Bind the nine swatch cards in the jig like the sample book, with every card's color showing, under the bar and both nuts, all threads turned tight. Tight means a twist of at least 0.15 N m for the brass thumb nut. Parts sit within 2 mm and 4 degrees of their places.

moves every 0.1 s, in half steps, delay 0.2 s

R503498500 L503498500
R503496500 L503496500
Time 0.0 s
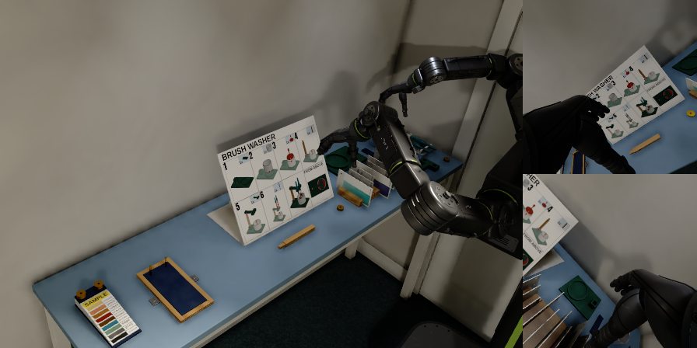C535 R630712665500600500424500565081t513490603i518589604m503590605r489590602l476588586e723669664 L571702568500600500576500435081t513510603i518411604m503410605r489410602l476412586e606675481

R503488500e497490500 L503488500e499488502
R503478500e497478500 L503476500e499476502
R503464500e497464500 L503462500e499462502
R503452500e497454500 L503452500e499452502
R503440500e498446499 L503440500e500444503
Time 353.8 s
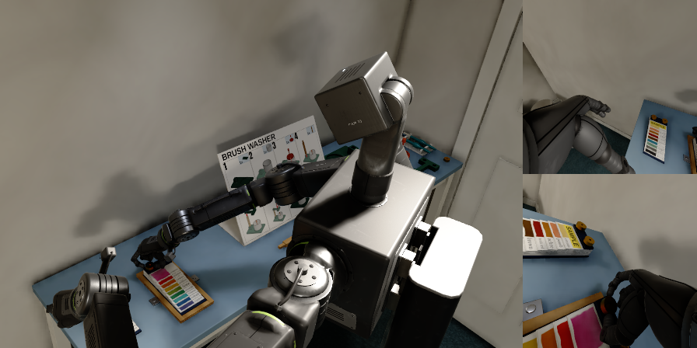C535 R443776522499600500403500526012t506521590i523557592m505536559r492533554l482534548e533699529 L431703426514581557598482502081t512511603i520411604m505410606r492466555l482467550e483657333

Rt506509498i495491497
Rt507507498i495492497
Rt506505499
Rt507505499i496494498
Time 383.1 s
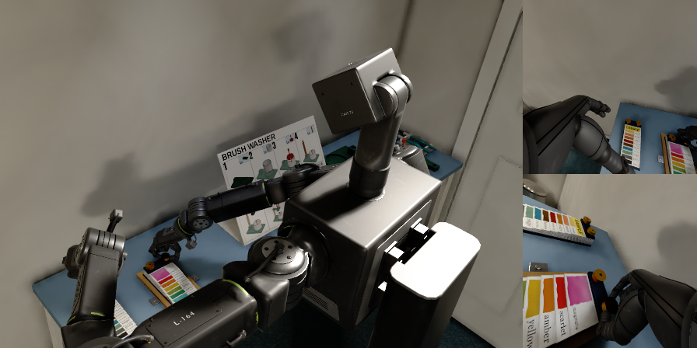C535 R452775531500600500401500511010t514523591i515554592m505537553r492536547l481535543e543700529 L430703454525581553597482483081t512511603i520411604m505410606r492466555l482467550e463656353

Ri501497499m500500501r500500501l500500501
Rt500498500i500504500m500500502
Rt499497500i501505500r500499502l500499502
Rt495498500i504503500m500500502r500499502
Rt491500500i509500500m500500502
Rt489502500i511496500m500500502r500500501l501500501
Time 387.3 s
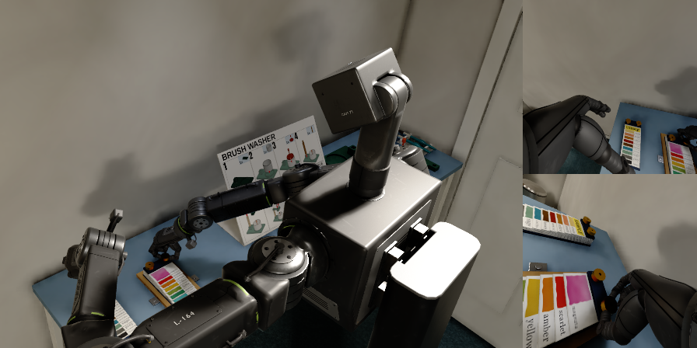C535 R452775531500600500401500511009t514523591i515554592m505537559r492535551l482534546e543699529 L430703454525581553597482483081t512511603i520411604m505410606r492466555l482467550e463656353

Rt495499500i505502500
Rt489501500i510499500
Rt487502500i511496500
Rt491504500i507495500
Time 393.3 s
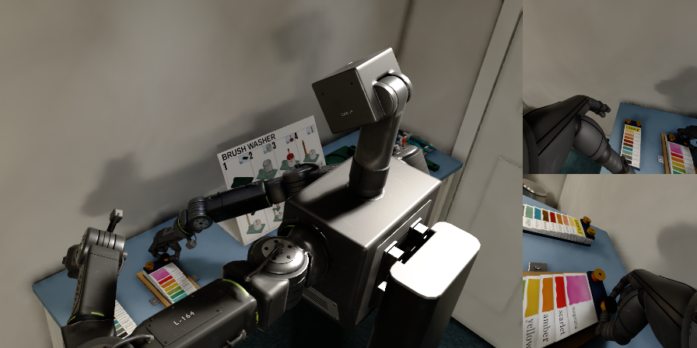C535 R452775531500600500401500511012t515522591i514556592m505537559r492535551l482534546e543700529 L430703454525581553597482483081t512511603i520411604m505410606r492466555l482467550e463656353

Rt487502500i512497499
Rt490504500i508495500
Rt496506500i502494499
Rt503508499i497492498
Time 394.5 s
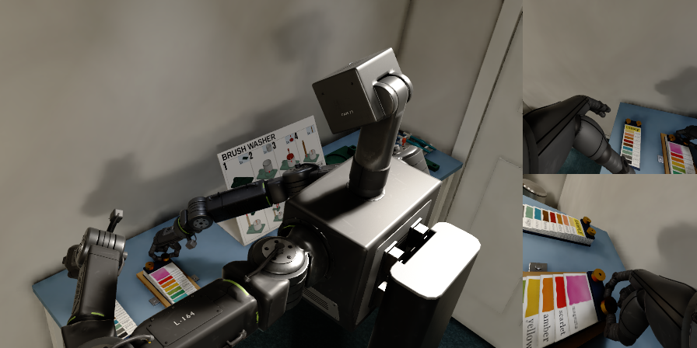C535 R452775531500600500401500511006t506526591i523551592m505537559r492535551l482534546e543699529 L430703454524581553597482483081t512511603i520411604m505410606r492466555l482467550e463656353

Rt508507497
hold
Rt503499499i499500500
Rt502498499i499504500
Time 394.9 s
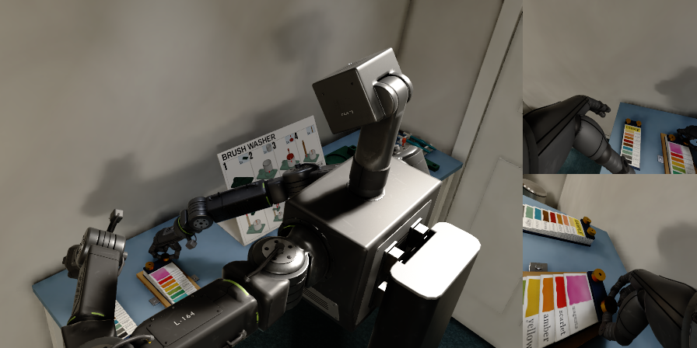C535 R452775531500600500401500511009t513524592i516554592m505537559r492535551l482534546e543700529 L430703454524581553597482483081t512511603i520411604m505410606r492466555l482467550e463656353

Rt501497499i499505500
Rt498498499i502503499
Rt492500500i507500500
Rt488502500i511497500
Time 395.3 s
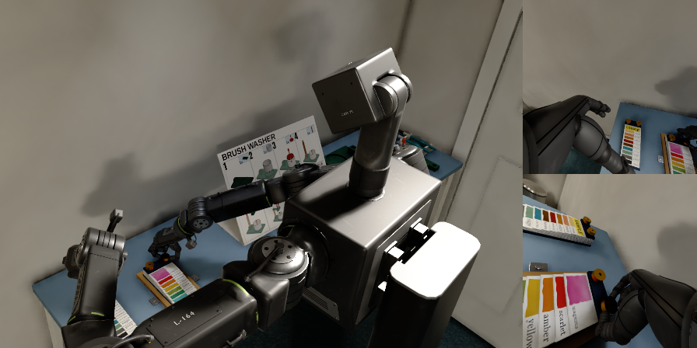C535 R452775531500600500401500511013t515521591i514557592m505537559r492535551l482534546e543700529 L430703454525581553597482483081t512511603i520411604m505410606r492466555l482467550e463656353

Rt488503500i510496500
Rt494504500i505495499
Rt501507499i500493498
Rt506509498i496491497
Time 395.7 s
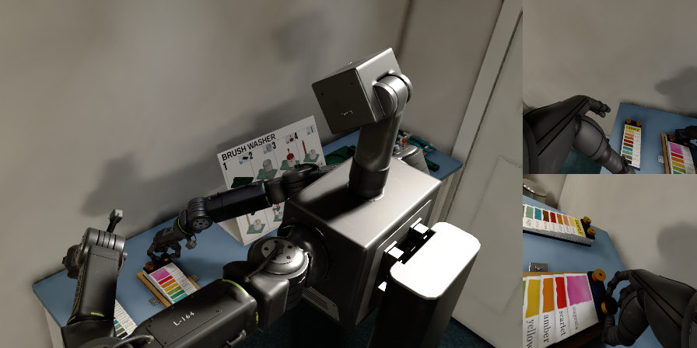C535 R452775531500600500401500511013t506521591i523557592m505537559r492535551l482534546e543700529 L430703454524581553597482483081t512511603i520411604m505410606r492466555l482467550e463656353

Rt507507499i495492498
hold
Rt506505499
Rt507505498i495495497
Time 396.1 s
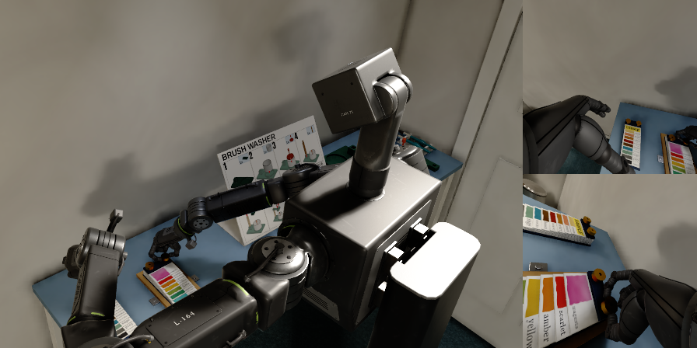C535 R452775531500600500401500511004t504527590i525550591m505537559r492535551l482534546e543700529 L430703454525581553597482483081t512511603i520411604m505410606r492466555l482467550e463656353

Rt508505497
Rt509506497i495495497
Rt508506497i495494497
Rt508507497
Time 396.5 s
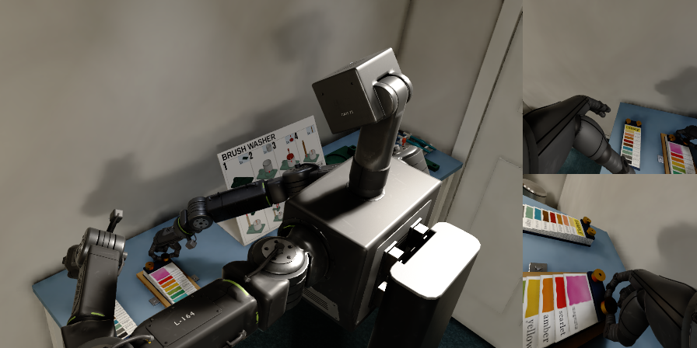C535 R452775531500600500401500511007t507525591i521552592m505537559r492535551l482534546e543699529 L430703454524581553597482483081t512511603i520411604m505410606r492466555l482467550e463656353

Ri497493497
Rt503499499i498500499
Rt503499499i499502500
Rt502497499i499505500
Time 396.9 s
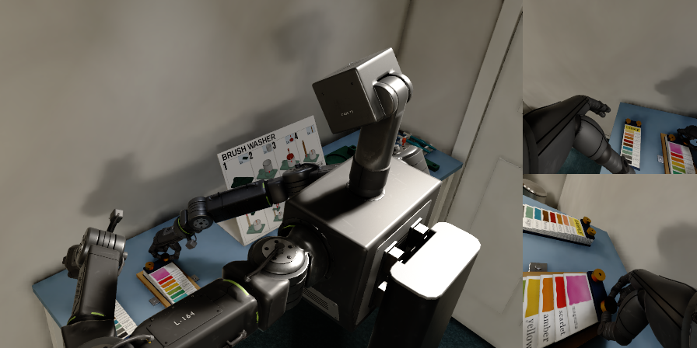C535 R452775531500600500401500511009t514523592i515554592m505537559r492535551l482534546e543699529 L430703454525581553597482483081t512511603i520411604m505410606r492466555l482467550e463656353

Rt500498500i500503500
Rt495499500i505502500
Rt489501500i510498500
Rt487502500i512496500
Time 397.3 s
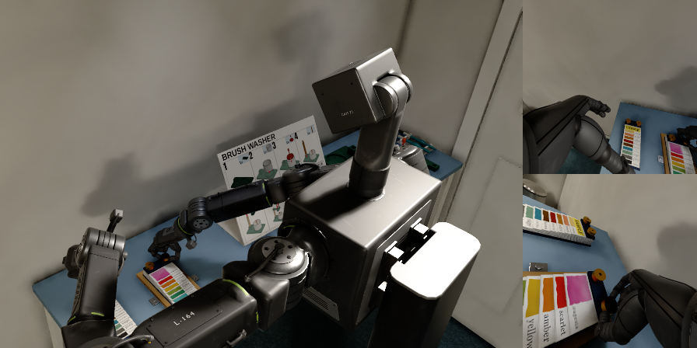C535 R452775531500600500401500511014t516521591i514558592m505537559r492535551l482534546e543700529 L430703454525581553597482483081t512511603i520411604m505410606r492466555l482467550e463656353

Rt491504499i507495499
Rt498506499i501494498
Rt504509499i496492498
Rt506509498i495491497
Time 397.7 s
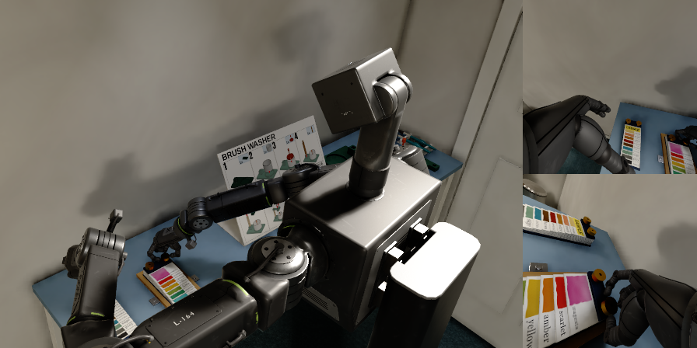C535 R452775531500600500401500511011t503522591i526555592m505537559r492535551l482534546e543700529 L430703454524581553597482483081t512511603i520411604m505410606r492466555l482467550e463656353

Rt506506499i496493498
Rt506505498
Rt507505498i495495497
Rt508505498
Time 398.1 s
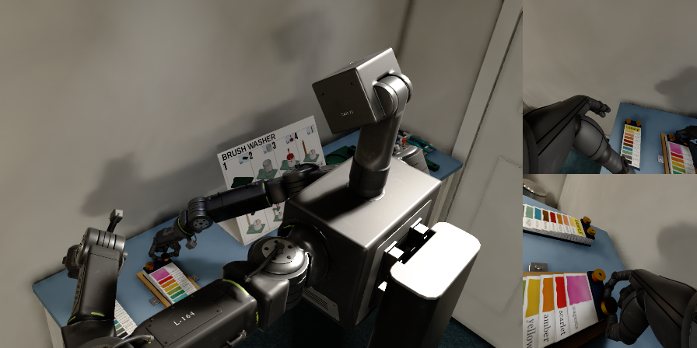C535 R452775531500600500401500511004t504527591i524550592m505537559r492535551l482534546e543700529 L430703454524581553597482483081t512511603i520411604m505410606r492466555l482467550e463656353

Rt509505498i495495497
Rt509506497i496494497
Rt508506497i495494497
Rt507507497
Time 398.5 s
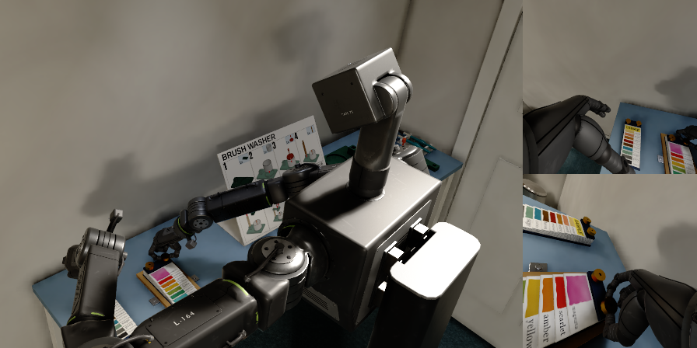C535 R452775531500600500401500511007t508525591i521552592m505537559r492535551l482534546e543699529 L430703454525581553597482483081t512511603i520411604m505410606r492466555l482467550e463656353

Rt506507497
Rt503499499i499501500
Rt502497499i499504500
R504500498
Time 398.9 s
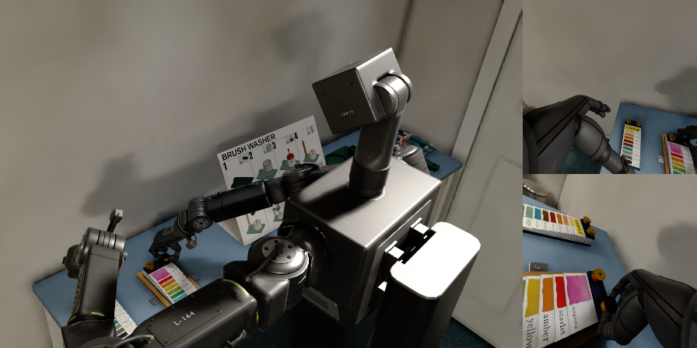C535 R452775531500600500401500511009t514523591i515554592m505537559r492535551l482534546e543699529 L430703454525581553597482483081t512511603i520411604m505410606r492466555l482467550e463656353

Rt497498500i503503500
Rt491500500i508500499
Rt487502500i512497499
Rt488503500i509496500
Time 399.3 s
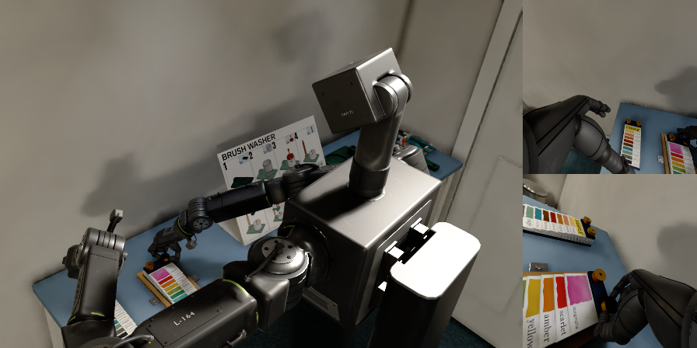C535 R452776531500600500401500511014t515521590i514558592m505537559r492535551l482534546e543700529 L430703454525581553597482483081t512511603i520411604m505410606r492466555l482467550e463656353

Rt495505500i504494500
Rt502508499i498492499
Rt506510498i495490497
Rt507507498
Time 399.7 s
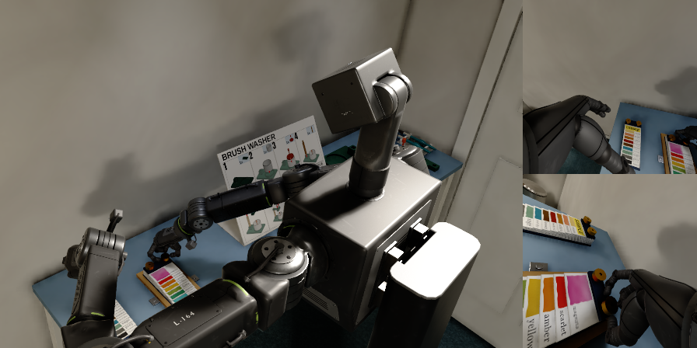C535 R452776531500600500401500511010t502523591i526554592m505537559r492535551l482534546e543700529 L430703454524581553597482483081t512511603i520411604m505410606r492466555l482467550e463656353

hold
Rt507505498i496495497
Rt508505498i495495497
Rt508505498i494495497
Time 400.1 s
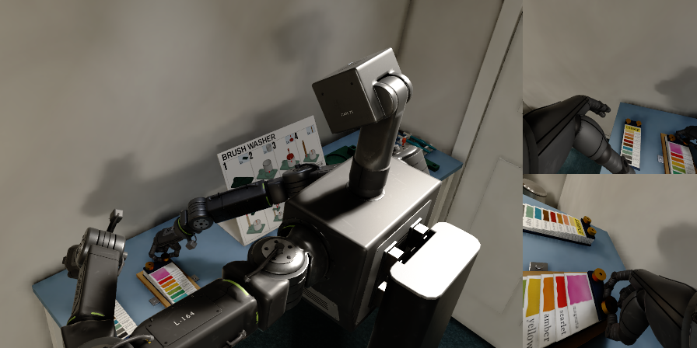C535 R452776531500600500401500511004t504527591i525550592m505537559r492535551l482534546e543700529 L430703454525581553597482483081t512511603i520411604m505410606r492466555l482467550e463656353

Rt508505497i494495497
Rt508506497i495494497
Rt508506497i496493497
hold
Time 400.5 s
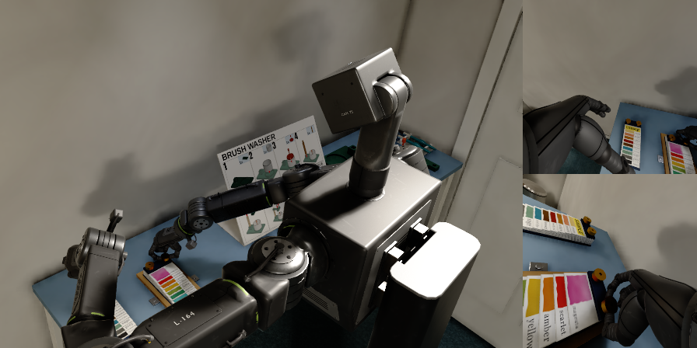C535 R452776531500600500401500511008t509525591i520553592m505537559r492535551l482534546e543700529 L430703454525581553597482483081t512511603i520411604m505410606r492466555l482467550e463656353

Rt503499499i498500499
Rt502498499i499503499
Rt502497499i500504499
Rt499498500i501503500
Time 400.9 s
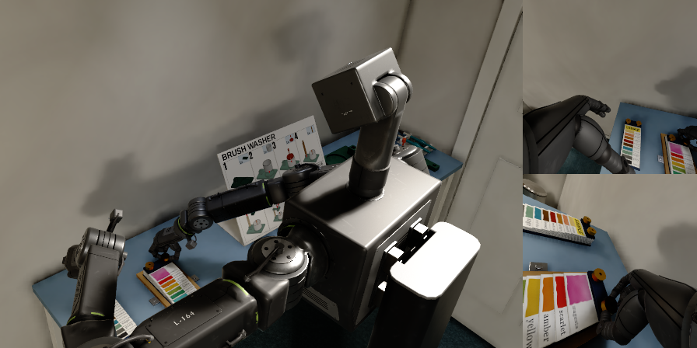C535 R452776531500600500401500511010t515523591i514554592m505537559r492535551l482534546e543700529 L430703454525581553597482483081t512511603i520411604m505410606r492466555l482467550e463656353

Rt493499500i506501500
Rt488501500i510498500
Rt487503500i511496500
Rt492504500i506495500
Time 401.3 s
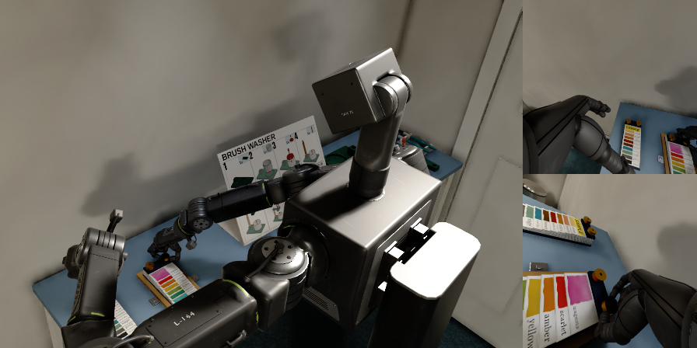C535 R452776531500600500401500511014t514520591i516558592m505537559r492535551l482534546e543700529 L430703454524581553597482483081t512511603i520411604m505410606r492466555l482467550e463656353

Rt499506499i500493499
Rt505509499i496491498
Rt506509498i495491497
Rt507506499i496494498
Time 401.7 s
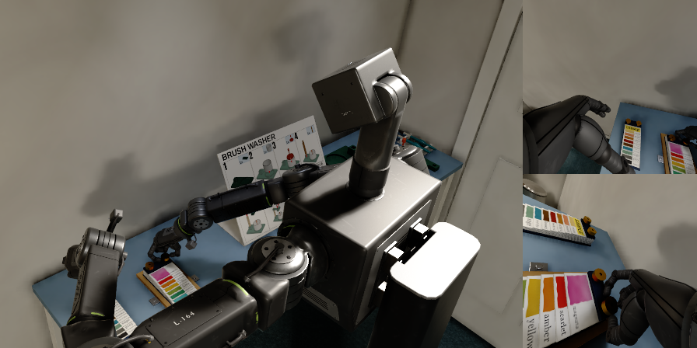C535 R452776531500600500401500511008t502524591i526553592m505537559r492535551l482534546e543700529 L430703454525581553597482483081t512511603i520411604m505410606r492466555l482467550e463656353

hold
R503498500t508505498i496495497
Rt508505497i495495496
Rt508505497i494495496
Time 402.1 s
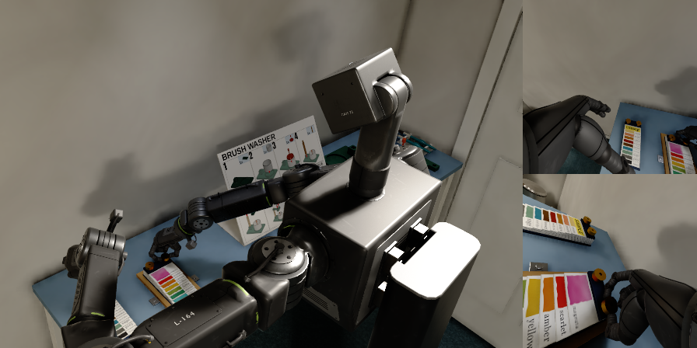C535 R452776531500600500401500511005t505526591i524551592m505537559r492535551l482534546e543700529 L430703454524581553597482483081t512511603i520411604m505410606r492466555l482467550e463656353

Rt509506497
Rt508506497i496493497
Rt507507497
Ri499492497
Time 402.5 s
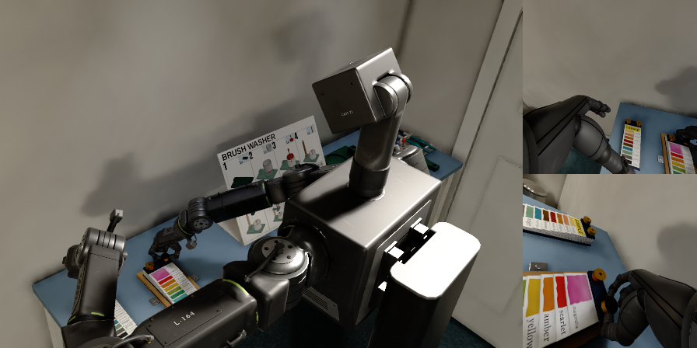C535 R452776531500600500401500511008t509525591i519553592m505537559r492535551l482534546e543700529 L430703454525581553597482483081t512511603i520411604m505410606r492466555l482467550e463656353

Rt502499500i499501500
Rt502497500i499504500
Rt500497499
Rt496498499i504502499
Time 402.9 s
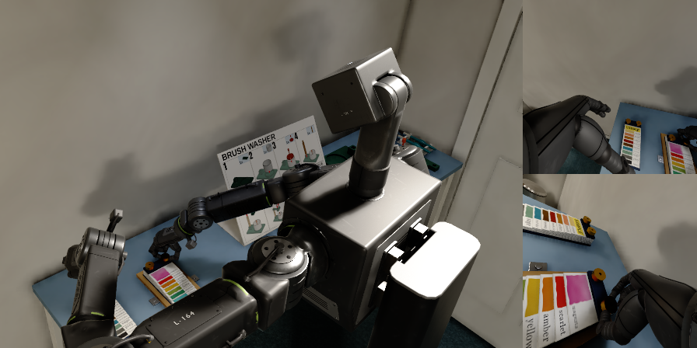C535 R452776531500600500401500511010t515523591i515554592m505537559r492535551l482534546e543700529 L430703454525581553597482483081t512511603i520411604m505410606r492466555l482467550e463656353

Rt490500500i509499500
Rt487502500i512497500
Rt490504500i508496500
Rt496506499i502494499
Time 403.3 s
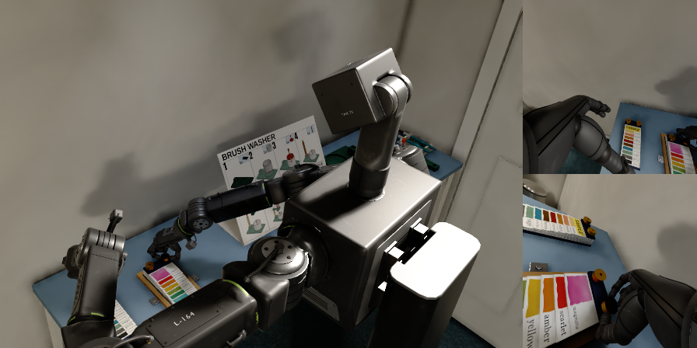C535 R452776531500600500401500511014t511520591i518558592m505537559r492535551l482534546e543700529 L430703454525581553597482483081t512511603i520411604m505410606r492466555l482467550e463656353

Rt503508499i497492498
Rt506509498i495491497
Rt507506499
hold
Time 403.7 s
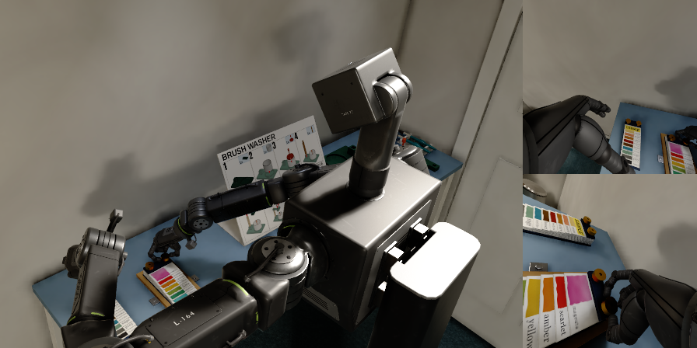C535 R452776531500600500401500511006t503526590i525551591m505537559r492535551l482534546e543700529 L430703454525581553597482483081t512511603i520411604m505410606r492466555l482467550e463656353

Rt507505498i496495497
Rt508505498i495495497
Rt508505497i494495497
Rt509506497
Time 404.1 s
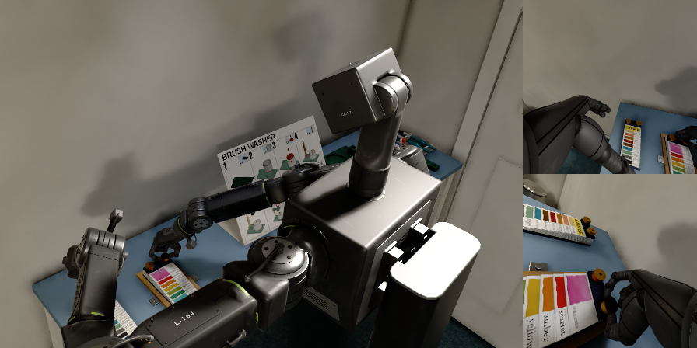C535 R452776531500600500401500511005t505526591i524551592m505537559r492535551l482534546e543700529 L430703454525581553597482483081t512511603i520411604m505410606r492466555l482467550e463656353

Rt508506497i495494497
Rt508506497
hold
Rt503499500i499500500
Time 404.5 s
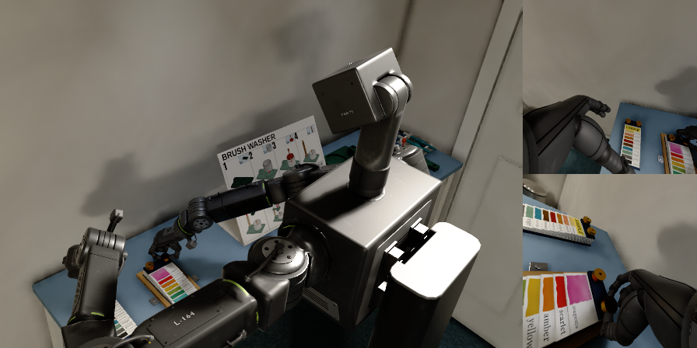C535 R452776531500600500401500511008t511524591i518554592m505537559r492535551l482534546e543700529 L430703454524581553597482483081t512511603i520411604m505410606r492466555l482467550e463656353

Rt502498500i500503500
Rt501497500i499504500
Rt498498499i502503499
Rt492499499i507501499
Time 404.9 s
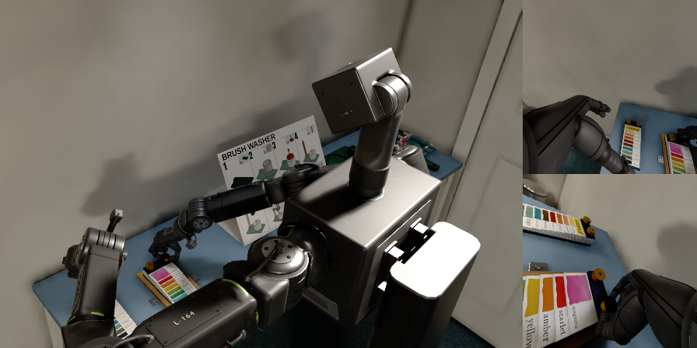C535 R452776531500600500401500511011t515522592i514555592m505537559r492535551l482534546e543700529 L430703454525581553597482483081t512511603i520411604m505410606r492466555l482467550e463656353

Rt488501500i511498500
Rt488503500i510496500
Rt493505500i505494500
Rt500507499i499492499
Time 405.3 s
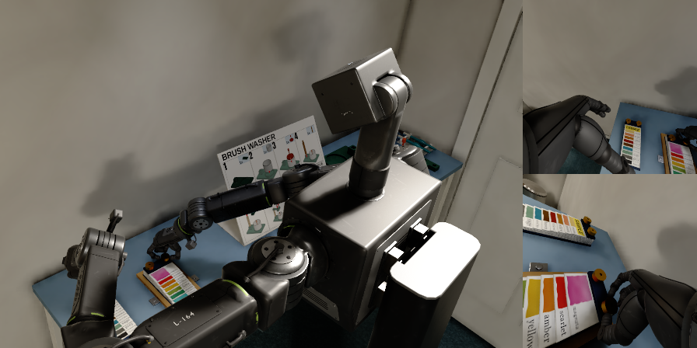C535 R452776531500600500401500511014t509521591i521558592m505537559r492535551l482534546e543700529 L430703454525581553597482483081t512511603i520411604m505410606r492466555l482467550e463656353

Rt505509498i495491497
Rt507507498i495492497
hold
Rt507505498i496495497
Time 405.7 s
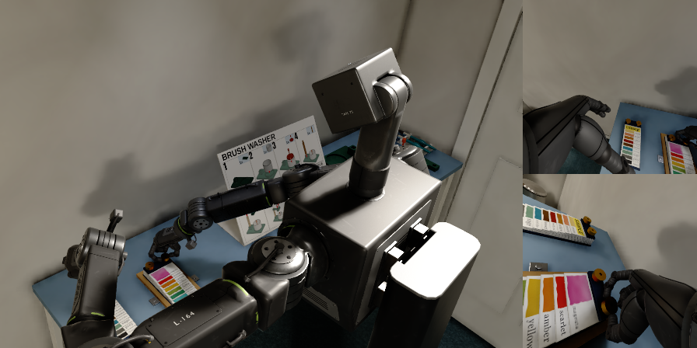C535 R452776531500600500401500511005t503526591i525551591m505537559r492535551l482534546e543700529 L430703454525581553597482483081t512511603i520411604m505410606r492466555l482467550e463656353

Rt507505498
Rt508505498i495495497
Rt508506497i495495497
Rt509506497i495494497
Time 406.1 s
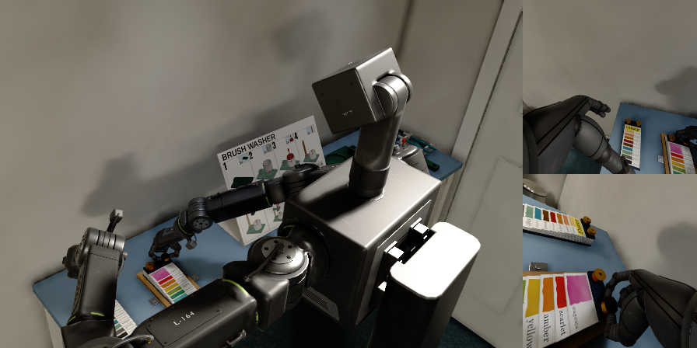C535 R452776531500600500401500511006t506525591i523551592m505537559r492535551l482534546e543700529 L430703454525581553597482483081t512511603i520411604m505410606r492466555l482467550e463656353

Rt508506497i496493497
Rt507507497
Rt503499500i498500500
Rt502498499i499502499
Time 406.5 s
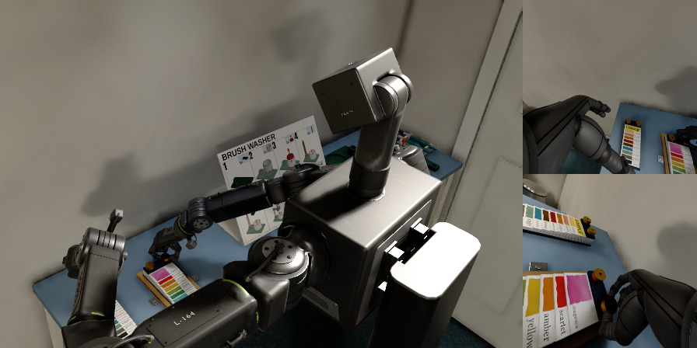C535 R452776531500600500401500511008t511524591i518554592m505537559r492535551l482534546e543700529 L430703454524581553597482483081t512511603i520411604m505410606r492466555l482467550e463656353

Rt502497499i499504499
Rt500498499i500503499
Rt495499500i505502500
Rt489501500i510499500
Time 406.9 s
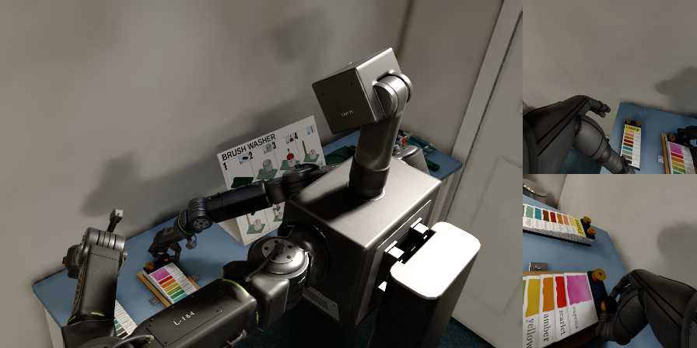C535 R452776531500600500401500511012t515522591i515556592m505537559r492535551l482534546e543700529 L430703454525581553597482483081t512511603i520411604m505410606r492466555l482467550e463656353

Rt487502500i512496500
Rt491504500i507495500
Rt497506500i501493500
Rt504509499i496491498
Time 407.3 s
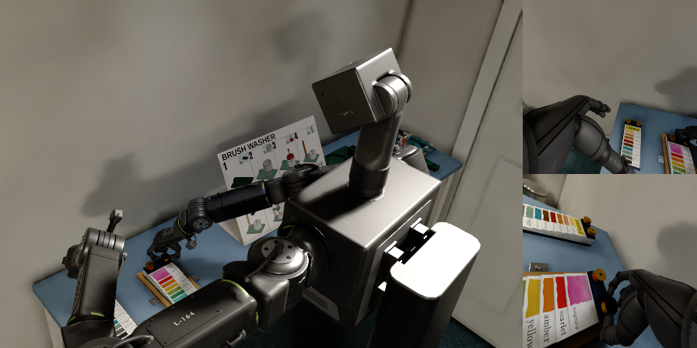C535 R452776531500600500401500511014t508521591i521558592m505537559r492535551l482534546e543700529 L430703454524581553597482483081t512511603i520411604m505410606r492466555l482467550e463656353

Rt506509498i495491497
Rt507506498
Ri496495497
Rt507505498i495495497
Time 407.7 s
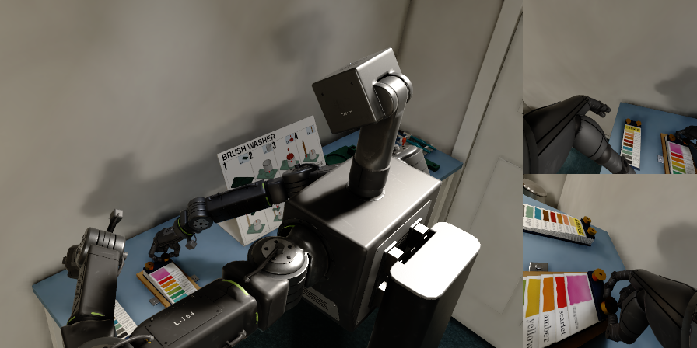C535 R452776531500600500401500511004t503527591i525550591m505537559r492535551l482534546e543700529 L430703454525581553597482483081t512511603i520411604m505410606r492466555l482467550e463656353

Rt508505498i495495497
Rt509505497i495495497
Ri495495497
Rt508506497i495494497
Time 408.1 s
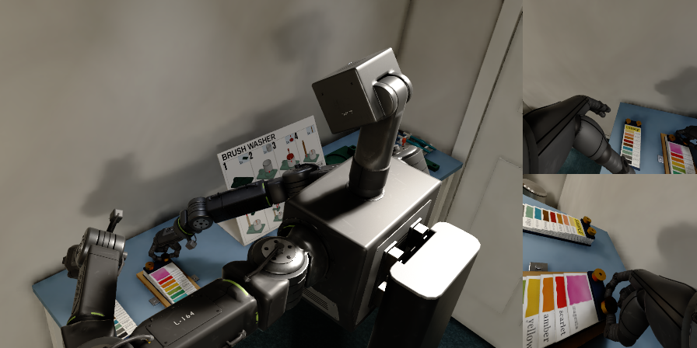C535 R452776531500600500401500511006t506525591i522551592m505537559r492535551l482534546e543700529 L430703454525581553597482483081t512511603i520411604m505410606r492466555l482467550e463656353

Rt507507497
hold
Rt503499499i499501500
Rt502497499i499504500
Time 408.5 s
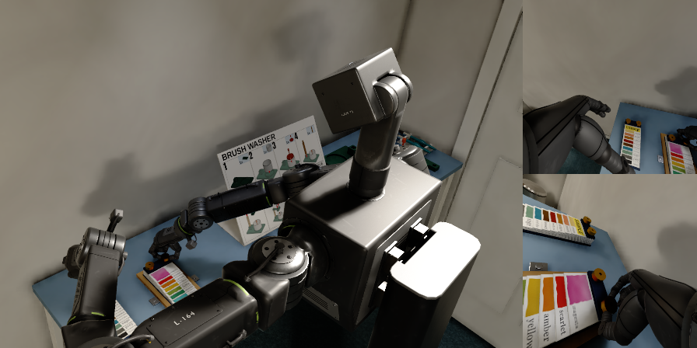C535 R452776531500600500401500511009t513524591i515554592m505537559r492535551l482534546e543700529 L430703454524581553597482483081t512511603i520411604m505410606r492466555l482467550e463656353

Rt501497499
Rt497498500i503503500
Rt491500500i508500500
Rt487502500i511497499
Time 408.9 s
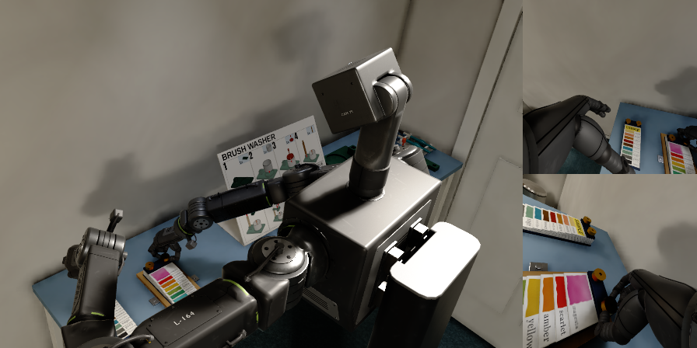C535 R452776531500600500401500511013t516521591i514556592m505537559r492535551l482534546e543700529 L430703454525581553597482483081t512511603i520411604m505410606r492466555l482467550e463656353

Rt488503500i509496500
Rt495505500i504494499
Rt502508499i499492498
Rt506510498i495490497
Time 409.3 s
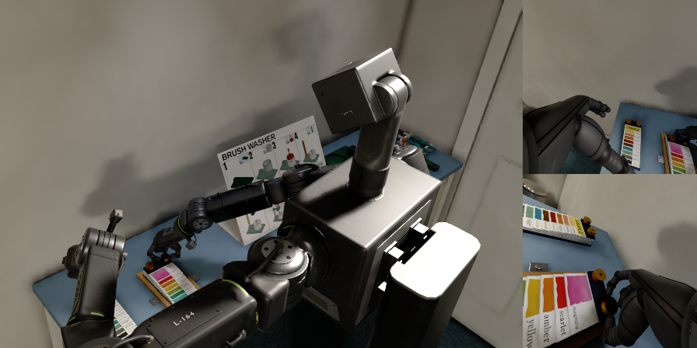C535 R452776531500600500401500511012t504522591i525556592m505537559r492535551l482534546e543700529 L430703454524581553597482483081t512511603i520411604m505410606r492466555l482467550e463656353

Rt507507499
hold
Rt507505498i496495497
Rt508505497i495495497
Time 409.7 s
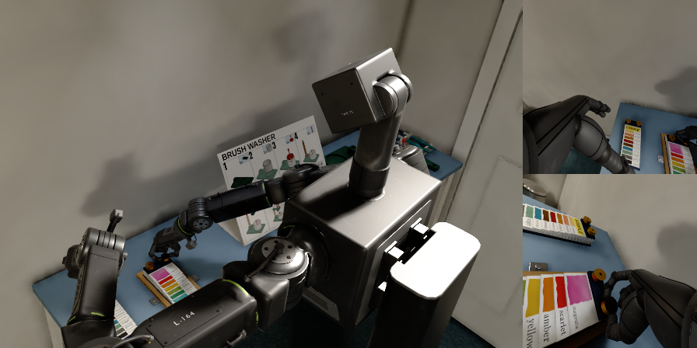C535 R452776531500600500401500511004t504527591i525550591m505537559r492535551l482534546e543700529 L430703454525581553597482483081t512511603i520411604m505410606r492466555l482467550e463656353

Rt508505497i494495497
Rt509506497
Rt508506497i495494497
Rt508506497
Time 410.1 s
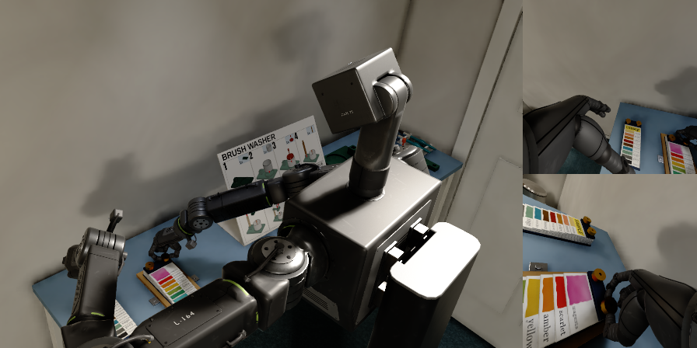C535 R452776531500600500401500511006t507525591i522551592m505537559r492535551l482534546e543700529 L430703454525581553597482483081t512511603i520411604m505410606r492466555l482467550e463656353

hold
Rt503499499i498500499
Rt502498499i499503500
Rt502497499i499504500
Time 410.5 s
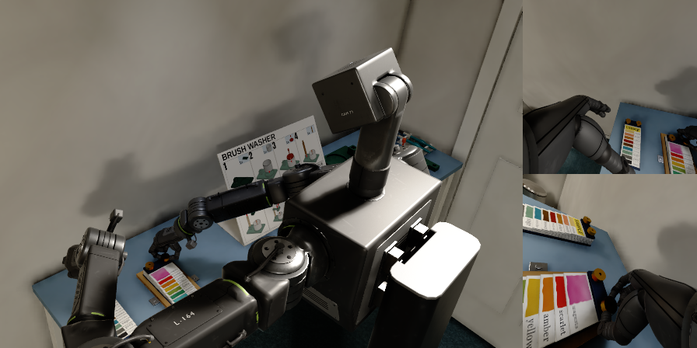C535 R452776531500600500401500511009t514523591i515554592m505537559r492535551l482534546e543700529 L430703454525581553597482483081t512511603i520411604m505410606r492466555l482467550e463656353

Rt499498500i501503500
Rt494499500i506501500
Rt488501500i510498500
Rt487503500i511496500
